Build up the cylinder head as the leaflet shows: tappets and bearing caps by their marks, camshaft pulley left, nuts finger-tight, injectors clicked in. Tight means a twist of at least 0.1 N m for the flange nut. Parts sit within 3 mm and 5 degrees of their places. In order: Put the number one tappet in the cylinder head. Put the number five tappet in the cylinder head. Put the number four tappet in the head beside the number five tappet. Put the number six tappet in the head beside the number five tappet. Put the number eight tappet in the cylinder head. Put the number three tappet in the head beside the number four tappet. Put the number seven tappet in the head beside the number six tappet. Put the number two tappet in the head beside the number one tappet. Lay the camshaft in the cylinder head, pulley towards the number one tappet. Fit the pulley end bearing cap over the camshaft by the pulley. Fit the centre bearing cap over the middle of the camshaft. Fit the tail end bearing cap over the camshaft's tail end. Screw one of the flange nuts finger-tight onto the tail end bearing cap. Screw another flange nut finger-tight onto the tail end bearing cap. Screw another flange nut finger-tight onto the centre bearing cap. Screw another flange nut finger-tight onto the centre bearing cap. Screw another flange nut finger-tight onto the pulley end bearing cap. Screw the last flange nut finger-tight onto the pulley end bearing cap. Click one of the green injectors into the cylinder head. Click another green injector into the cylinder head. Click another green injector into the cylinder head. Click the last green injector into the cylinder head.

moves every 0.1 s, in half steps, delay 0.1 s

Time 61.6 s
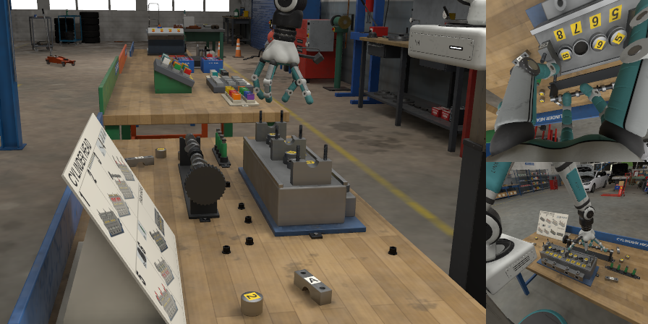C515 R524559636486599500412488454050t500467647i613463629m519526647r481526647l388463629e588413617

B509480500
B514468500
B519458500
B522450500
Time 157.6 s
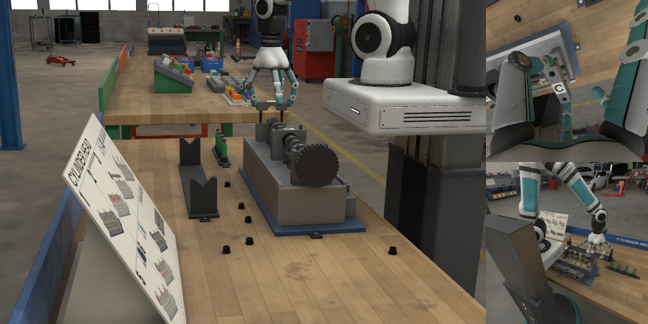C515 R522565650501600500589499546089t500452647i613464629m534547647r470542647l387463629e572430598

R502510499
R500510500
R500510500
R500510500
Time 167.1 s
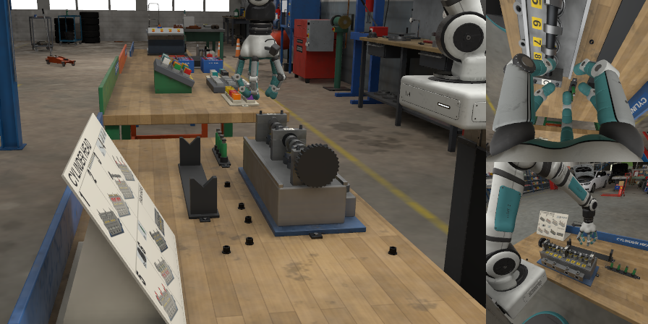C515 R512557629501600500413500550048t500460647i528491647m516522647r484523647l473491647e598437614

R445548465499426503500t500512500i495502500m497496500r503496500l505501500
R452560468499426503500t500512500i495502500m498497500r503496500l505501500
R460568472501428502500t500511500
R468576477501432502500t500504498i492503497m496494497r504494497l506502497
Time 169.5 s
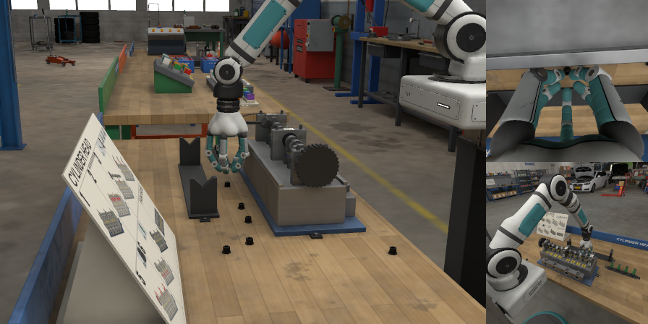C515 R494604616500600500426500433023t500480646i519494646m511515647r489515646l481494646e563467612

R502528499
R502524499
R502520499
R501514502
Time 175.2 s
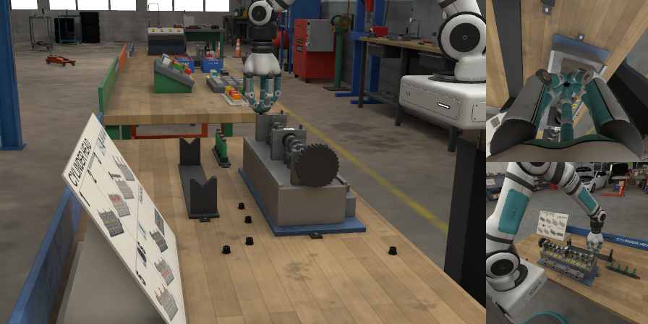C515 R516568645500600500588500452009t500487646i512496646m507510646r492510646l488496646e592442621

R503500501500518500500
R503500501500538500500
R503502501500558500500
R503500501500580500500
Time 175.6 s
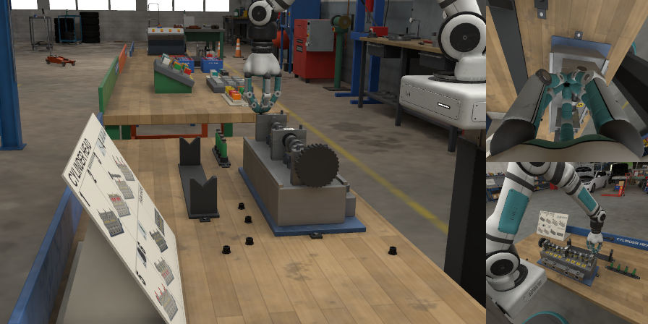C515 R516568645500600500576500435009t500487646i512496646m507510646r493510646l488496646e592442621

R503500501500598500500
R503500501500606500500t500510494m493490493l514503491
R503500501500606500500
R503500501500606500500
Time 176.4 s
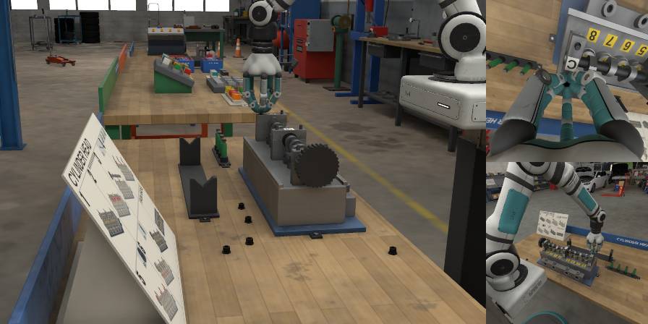C515 R516568645500600500441500419009t500487646i512496646m507510646r493510646l488496646e592442621

R503500501498606501500
R503500501498606501500
R503500501500606500500
R502500499500606500500
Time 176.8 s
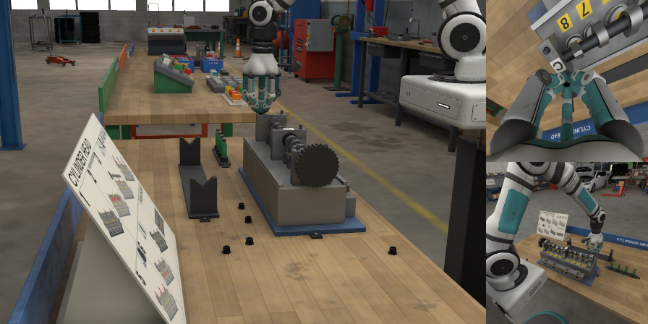C515 R516568645499600500403499474009t500487646i512496646m507510646r493510646l488496646e592442621

R502500499500606500500
R503500501500604500500
R503500501498604501500
R503500501498606501500
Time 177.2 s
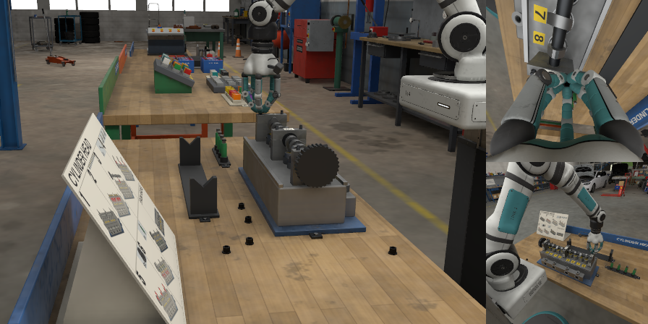C515 R516569645500600500418500558009t500487646i512496646m507509646r493510646l488496646e592442621

R503500501500606500500
R503500501500606500500m491491493r505488493l514502492
R503500501500606500500
R503500501500606500500
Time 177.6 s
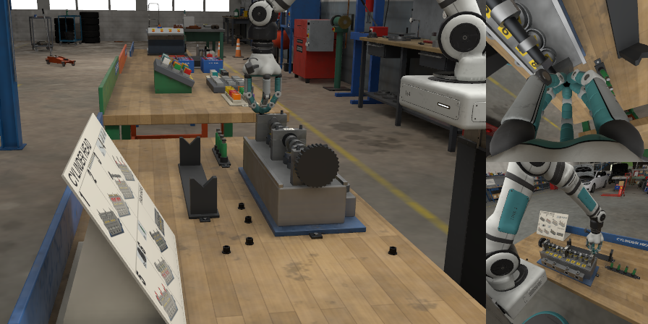C515 R516569645500600500483500599009t500487646i512496646m507509646r493510646l488496646e592442621

R502500499500606500500
R503500501498604501500
R503500501498604501500
R503498501500606500500
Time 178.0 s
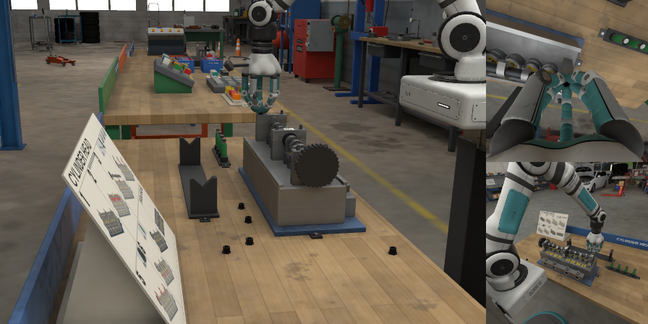C515 R516569645500600500549500587009t500487646i512496646m507510646r493510646l488495646e592442621

R502498499500606500500
R502500499500606500500
R503498501500606500500
R503498501500586500500
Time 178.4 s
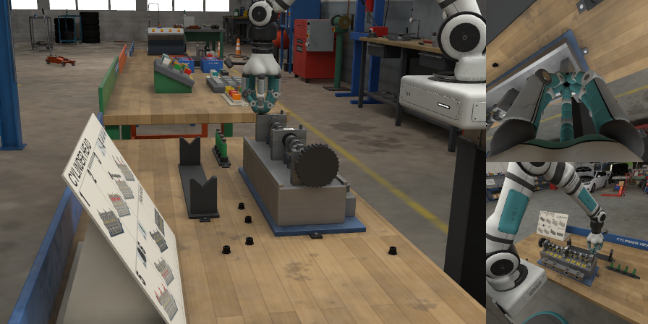C515 R516569645500600500599500517009t500487646i512496646m506510646r492510646l488495646e592442621

R502500499500544500500
Rm493490493l514504492
hold
R503498501500500500500
R503498501500502500500t500506497i494502496m496495496r503494496l508502496
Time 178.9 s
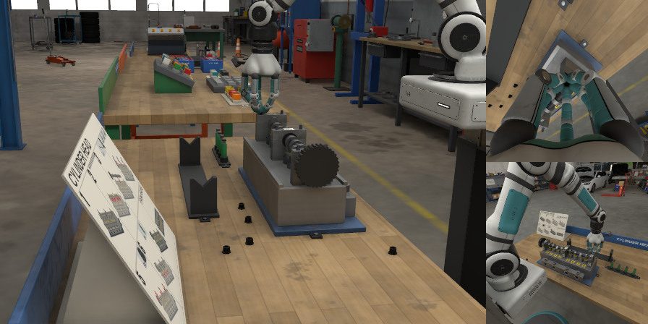C515 R516569645500600500599500488009t500487646i512496646m507510646r492510646l488495646e592442621

R502498499500504500500t500501500i499500500m499500500r500499500l501500500
Rt500499500i501500500m500501500r500501500l500499500
R503498501500494500500m500501500l499500500
R503498501500474500500t500499499i501500499m500501499r499500499l499500499
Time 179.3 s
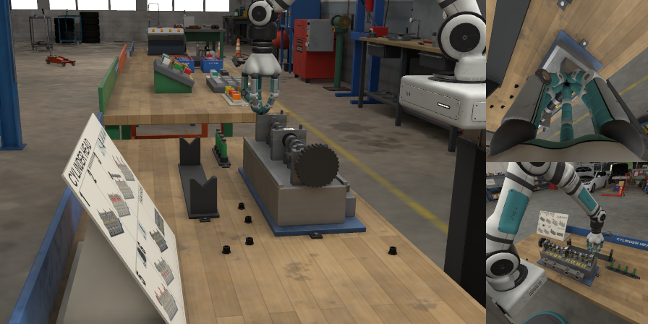C515 R516568645500600500599500487012t500485647i513496647m507511647r492511647l486495647e592442621

R500496500500446500500m501501499r499501499l499500499
R502494499500422500500t500497500i503499500m502502500r498502500l497499500
R502494499501404502500t500497500i503499500l498499500
R503496501501398502500t500498500
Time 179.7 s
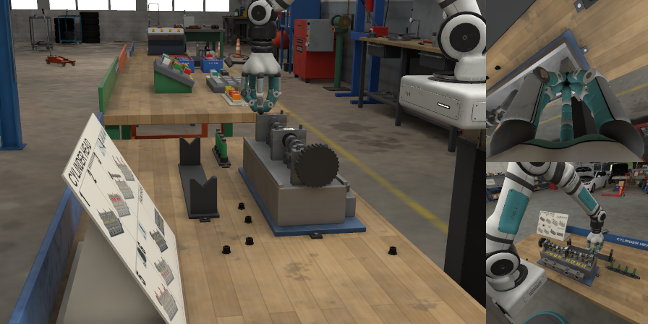C515 R516568645500600500595500531016t500483646i515495646m508513646r490512646l484495646e592442621

R503496501500396500500m501502500r499502500
R501498502500394500500m501502500l499500500
R500498500500394500500m501501500
R502498499500396500500
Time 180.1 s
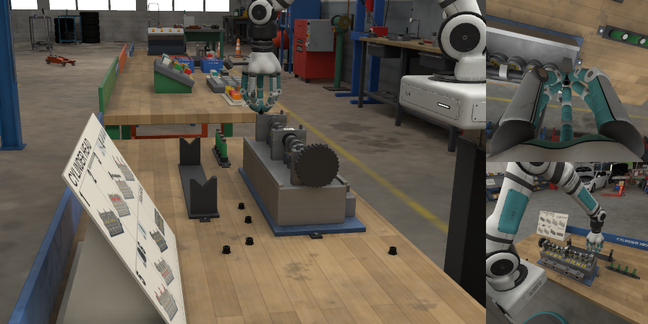C515 R516568645500600500554500584019t500482646i516495646m509514646r489514646l484494646e592441621

R502498499500396500500m501500500
R503498501500394500500
R503498501500394500500
R503500501500396500500
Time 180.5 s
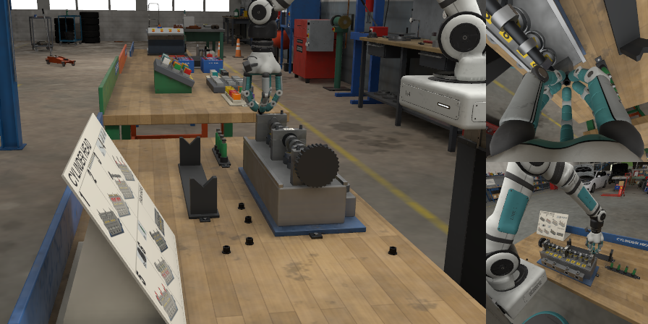C515 R516568645500600500480500598020t500482646i517495646m510514646r489514646l483494646e592441621

R502500499500396500500
R502498499500394500500
R502498499500394500500
R503498501500396500500
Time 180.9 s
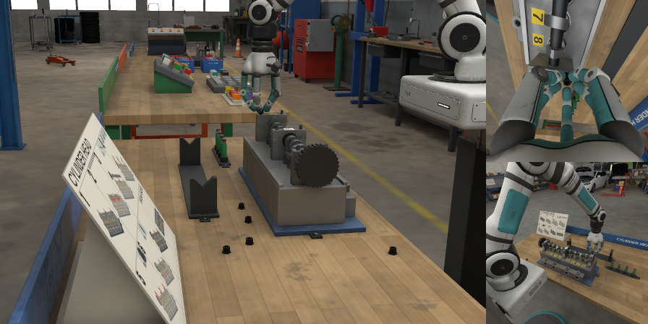C515 R516568645500600500412500547020t500482646i517495646m511514646r489514646l483494646e592441621

R503498501500396500500
R503498501500394500500
R502498499500394500500
R502498499500396500500
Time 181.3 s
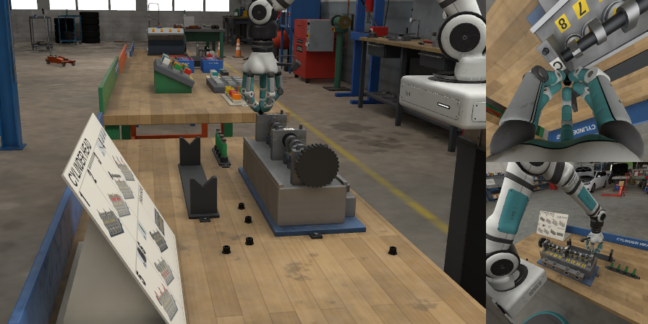C515 R516568645500600500404500471020t500482646i517495646m511514646r489514646l483494646e592441621

R502498499500396500500
R503500501500394500500
R503500501500394500500
R500498500500396500500
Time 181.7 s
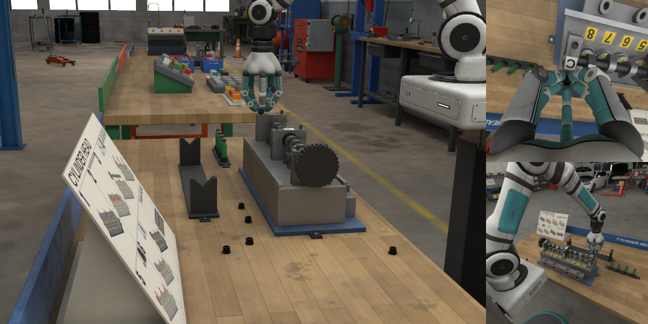C515 R516568645500600500452500412020t500482646i517495646m511514646r489514646l483494646e592442621

R502498499501396502500
R502498499501394502500
R503498501500394500500
R501498502500396500500
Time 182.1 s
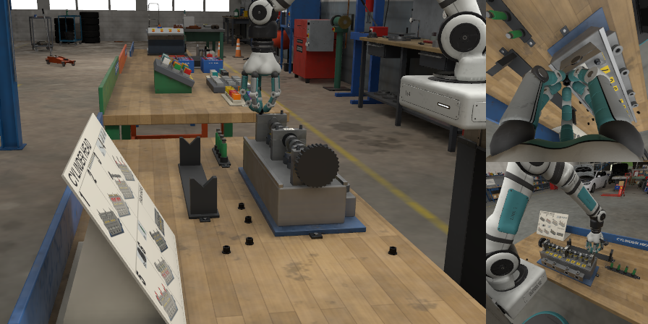C515 R516568645500600500518500402020t500482646i517495646m511514646r489514646l483494646e592441621

R503498501500396500500
R502498499500398500500
R502498499500430500500
R502498499500470500500
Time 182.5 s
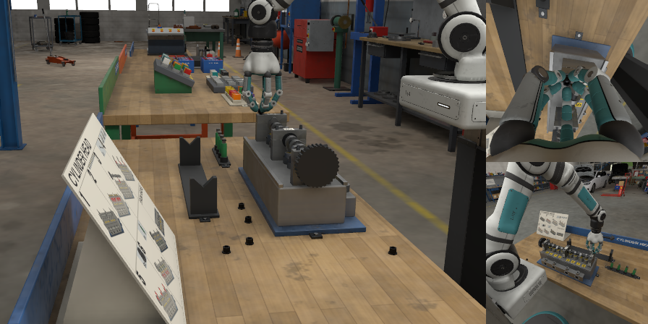C515 R516568645500600500585500448020t500482646i517495646m511514646r489514646l483494646e592442621

hold
hold
R503502501500500500500l501500500
R503506501500498500500t500504500i497501500m498497500r503497500l504502500
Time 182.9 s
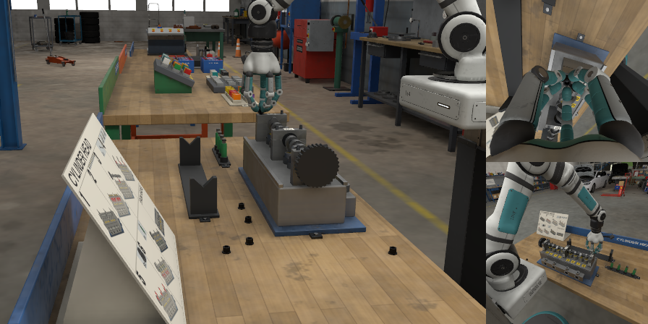C515 R516568645500600500589500454020t500482646i517495646m511514646r489514646l483494646e592442621

Rm497497500
R503502501500506500500t500504500i496501500m497497500r503497500l505502500
R502500499501522502500t500504500i496501500m497496500r503496500l505501500
R502498499501542502500t500504500m497496500r500499500l501500500
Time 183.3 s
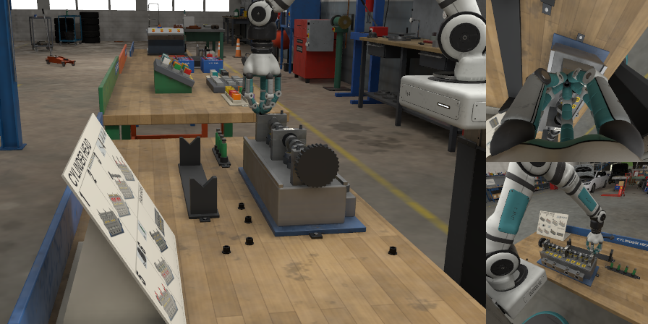C515 R516569645500600500587500451013t500486646i514496646m508512647r491512647l486496647e591442621

R503498501500570500500t500499500m500500499r500500499
R503500501498592501500t500504497i494503496m495494495r504493495l508503495
R502500499500600500500t500509494i488505492m491489491r509488491l515505491
R502498499500602500500t500513492i483506488m488485488r511484489l519506488
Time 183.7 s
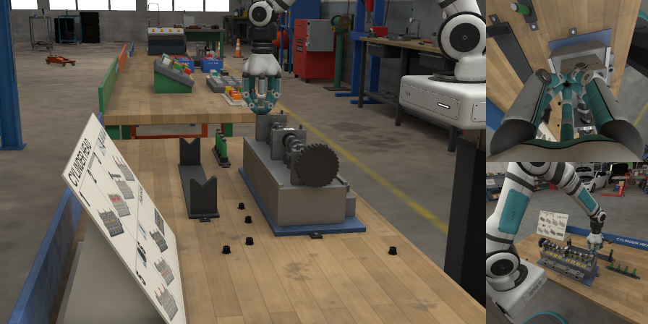C515 R516569645500600500548500413011t500487646i512496646m508511646r492511646l487496647e592442621

R502498499500604500500r511486490
R503496501500604500500i484506489l517505489
R503496501500604500500
R502496499500604500500
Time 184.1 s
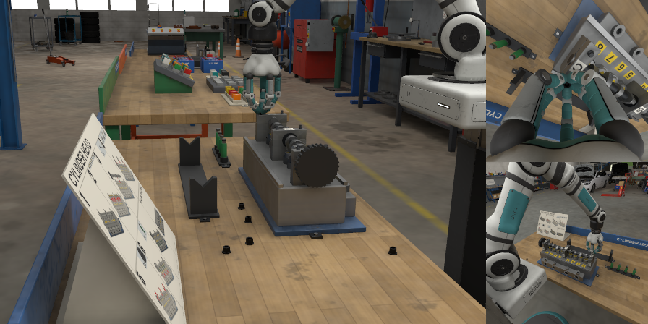C515 R516569645500600500474500403009t500488645i511496646m508510646r493510646l489497646e591442621

R502496499500604500500
R501496502500604500500
R501496502500604500500
R503496501500604500500
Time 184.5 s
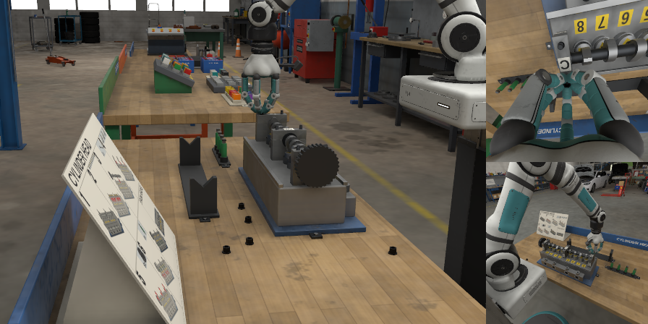C515 R516569645500600500420500441009t500488645i512495646m508510646r493510646l489497646e591442621

R503496501500604500500
R503498501500604500500i484508489m488486489l517504489
R503498501500604500500
R503496501500604500500
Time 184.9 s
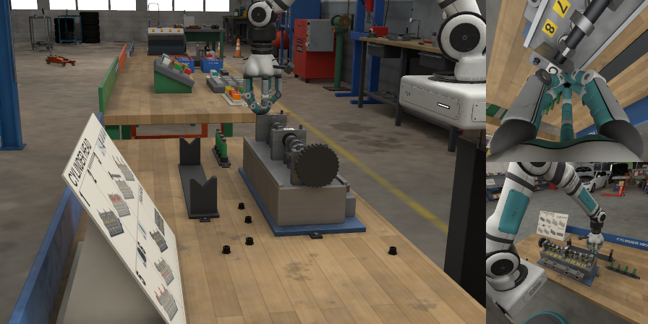C515 R516569645500600500403500523009t500488645i512496646m508510646r493510646l489497646e591442621

R503496501500604500500
R503496501501604502500
R503496501501604502500
R503496501500604500500
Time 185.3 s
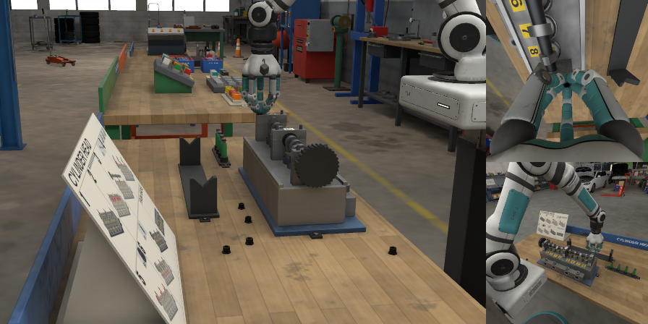C515 R516569645500600500446500584009t500488645i512496646m508510646r493510646l489496646e591442621

R501498502498604501500
R503498501500602500500l517503490
R503496501500602500500
R503498501500604500500
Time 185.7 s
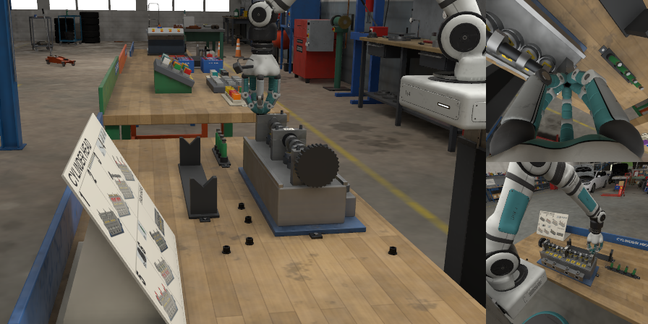C515 R516569645500600500519500598009t500488645i512496646m507510646r493510646l489496646e591442621

R503496501500604500500
R503496501500604500500m490485489r511488491l517505490
R503498501500604500500
R503498501500604500500
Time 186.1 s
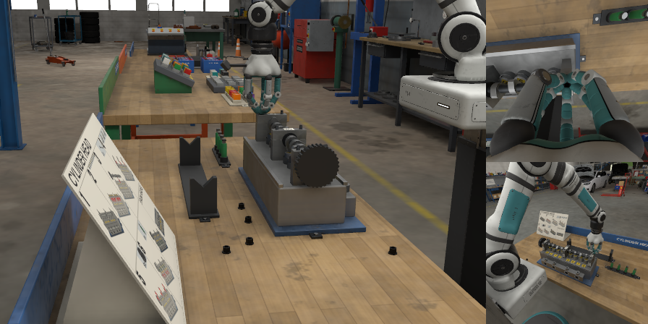C515 R516569645500600500577500564009t500488646i512496646m507510646r492510646l489495646e591442621

R503498501500604500500
R503498501500594500500
R503498501500556500500
R503496501500520500500
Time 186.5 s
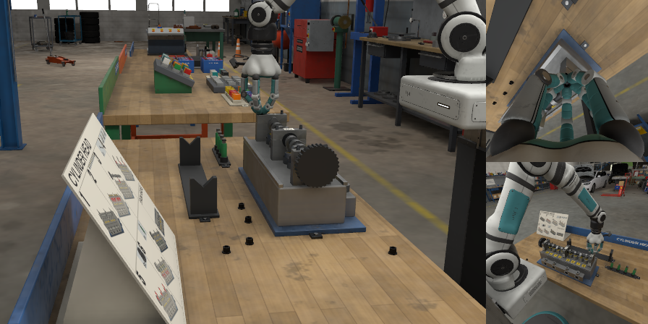C515 R516569645500600499600500490009t500488645i512496646m508510646r493510646l489495647e591442621

hold
Ri483507488r511489490l517506489
Rt500508496i488505493m492490493r508492494l512504493
R503498501501502502500t500502499i496502498m498497498r502498498l504501498
R503498501500504500500t500499500i501500500m501500500r499500500l500499500
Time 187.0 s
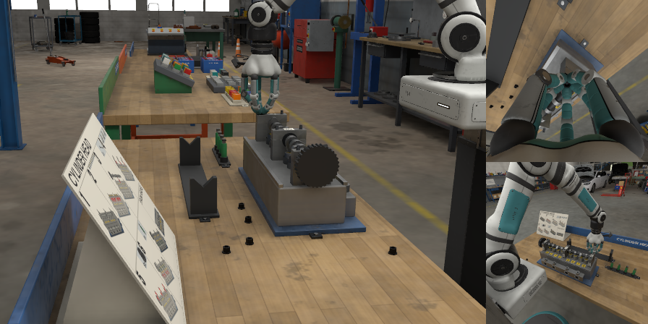C515 R516569645500600499599500486009t500488646i512496646m508510646r493510646l489496647e591442621

R503496501500498500500l499500500
R502496499500484500500m500501500r500501500
R502494499500454500500t500499499i501500499m500501499l500500499
R503494501500426500500t500497499i503499499m501502499r499502499l498499499
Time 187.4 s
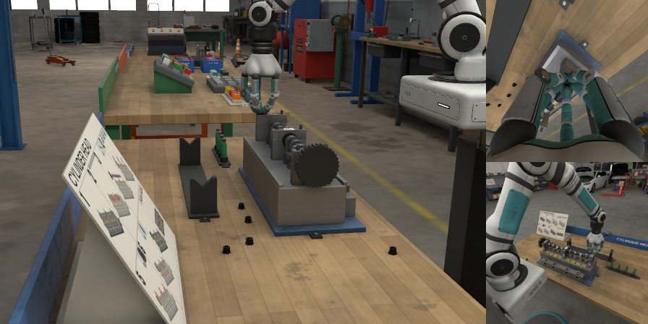C515 R516569645500600499600500494013t500486646i514495646m509512647r491511647l487495647e591442621

R503494501501408502500r499502499
R503496501501400502500t500499500i502499500r499502499l497499499
R502498499500396500500r499501500
R500498500500394500500t500500501i500500501m501501501r499501501l498500501
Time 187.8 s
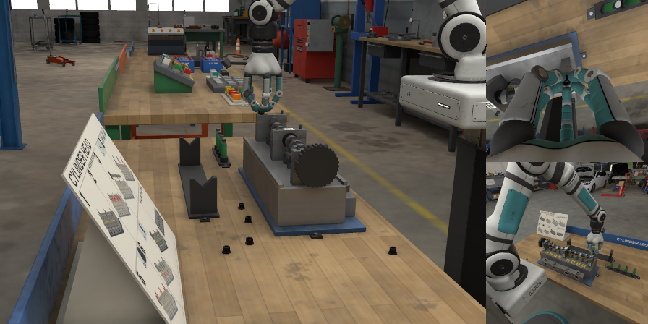C515 R516568645500600500581500559017t500484645i516495645m510513646r490513646l485494646e592441621

R500498500500394500500t500499501i501500501r499501501l498500501
R503498501500396500500m501501501
R503498501500396500500t500499500
R502498499500394500500
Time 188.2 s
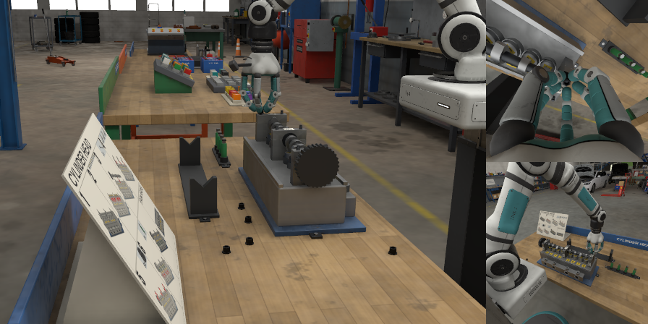C515 R516568645500600500516500599019t500483646i517494646m510514646r489514646l483494647e592442621

R502498499500394500500t500499500
R502498499500394500500r500501500
R503498501500396500500
R503498501500396500500
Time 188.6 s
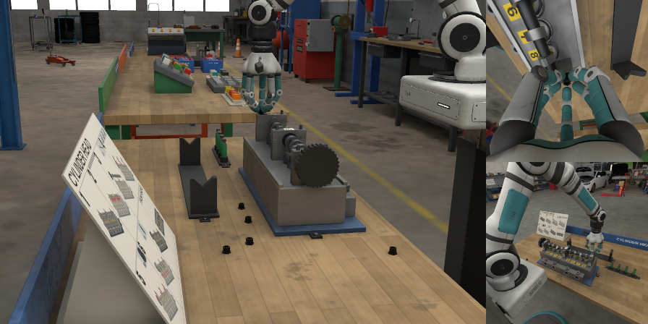C515 R516568645500600500441500581020t500482646i517494646m511514647r489514646l482494647e592442621

R503500501500394500500
R502500499500394500500
R502498499500394500500
R502498499500394500500
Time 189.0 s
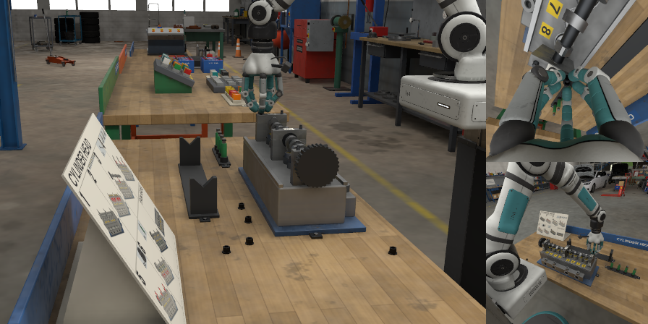C515 R516568645500600500403500526020t500482646i517494646m511514647r489515646l482494647e592442621

R503498501500396500500
R503498501500396500500
R503498501500394500500
R502498499500394500500
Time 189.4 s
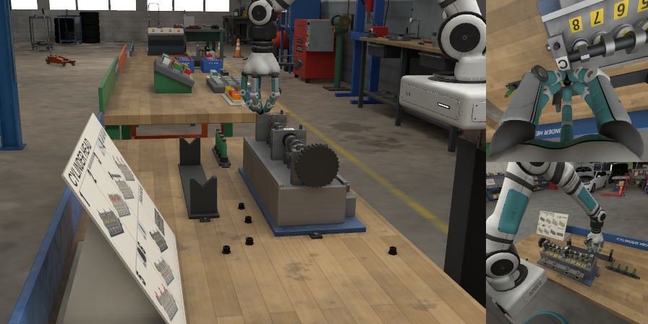C515 R516568645500600500419500442020t500482646i517494646m511514647r489515646l482494647e592442621

R502498499500396500500
R500498500500396500500
R501498502500394500500
R503498501500394500500
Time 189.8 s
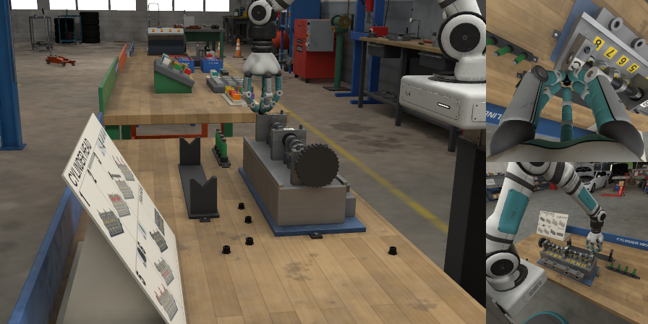C515 R516568645500600500483500401020t500482646i517494646m511514647r489515646l482494647e592442621

R504498499500394500500
R502498499500396500500
R502500499500396500500
R503500501498394501500
